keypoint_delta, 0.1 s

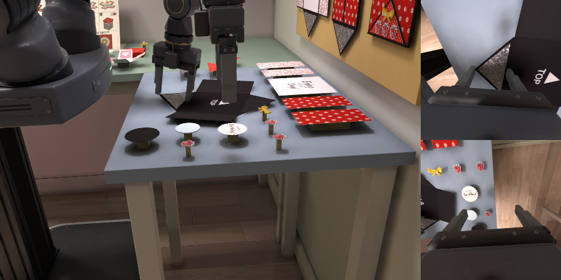R 18 172 578, 0 100 0, 6 0 -100, 110. L -107 291 908, -18 98 5, 95 18 -26, 71. Camera 313, -2 43 90, 100 4 0

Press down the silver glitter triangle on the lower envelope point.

R500500500500500500500500500 L500498500507500498493498501
